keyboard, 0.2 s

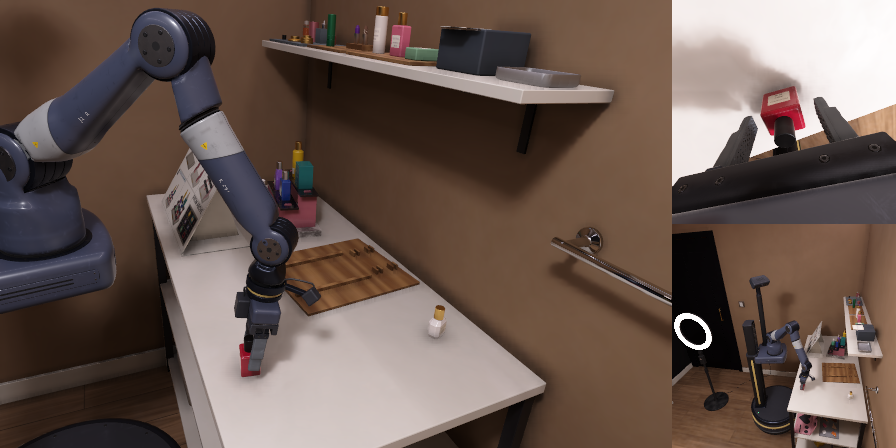R -118 559 690, -17 98 -4, 27 1 -96, 70. Base. Camera 605, 3 40 92, 100 -7 0

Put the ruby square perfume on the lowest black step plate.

> a3 f15
